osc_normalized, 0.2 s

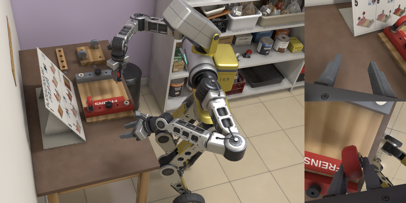R 426 -97 933, 0 0 -100, -74 -68 0, 26. L 403 305 969, 73 -30 -61, -37 -93 0, 50. Base. Camera 475 1341 2169, -12 -71 -70, -99 9 8

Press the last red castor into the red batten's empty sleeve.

[-0.074, 0.223, 0.009, -0.002, -0.003, -0.225, 1.00, 0.000, 0.000, 0.000, 0.000, 0.000, 0.000, 0.09, 0.000, 0.000, 0.000]
